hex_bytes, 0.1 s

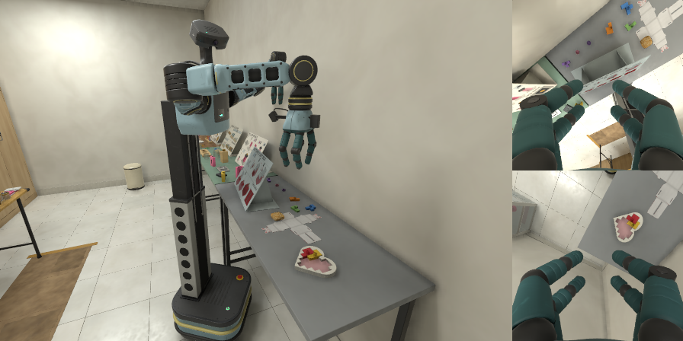R 111 176 601, 1 100 0, 61 0 79, 34, tips 19 -25 131, 19 25 131, -19 25 131, -19 -24 131. L 118 52 1351, 0 100 0, -22 0 -97, 34, tips 19 25 131, 19 -25 131, -19 -25 131, -19 25 131. Base. Camera 615, 0 32 95, 100 0 0

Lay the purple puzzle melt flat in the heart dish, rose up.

7FC802802800800800B1E8008008008008008008008008008008008007C0783933800800800B1E800800800800800800800800800800800800800800800
